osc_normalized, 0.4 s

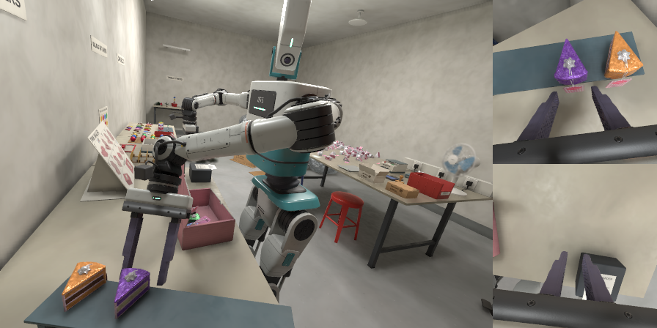R 349 -333 900, 0 0 -100, -4 -100 0, 29. L 549 393 869, 21 45 -87, 90 -43 0, 62. Base. Camera 547 786 1236, -41 -86 -29, -91 39 13

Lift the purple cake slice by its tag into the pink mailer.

[0.000, 0.000, 0.000, 0.000, 0.000, 0.000, 0.55, 0.033, 0.063, -0.120, 0.000, 0.000, 0.000, 0.44, 0.000, 0.000, 0.000]
